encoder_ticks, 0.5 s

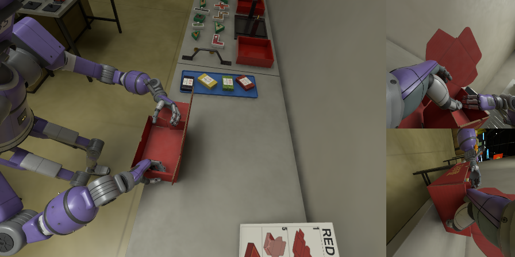R joints 73 40 -29 101 70 -61 -76, 620 -147 811, 69 3 -72, -4 100 0, 7, tips 13 39 123, 21 59 124, 4 61 124, -13 60 121. L joints 63 33 -25 87 124 -39 -7, 597 72 872, -6 -99 -12, -95 9 -29, 63, tips 18 -9 125, 21 -87 125, 4 -87 125, -12 -88 122. Torso joints 279. Base. Camera 739 -380 1528, -2 55 -83, 99 12 6
2876,2504,1715,3201,2849,1358,1180,7,13,39,123,21,59,124,4,61,124,-13,60,121,2766,2425,1765,3040,3461,1604,1970,63,18,-9,125,21,-87,125,4,-87,125,-12,-88,122,279,0,0,2048

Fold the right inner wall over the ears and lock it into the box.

2876,2504,1714,3205,2846,1356,1184,10,13,37,123,21,60,124,4,63,124,-13,62,121,2781,2432,1750,3067,3443,1628,2010,68,15,-6,124,21,-89,125,4,-89,125,-12,-90,122,278,0,0,2048
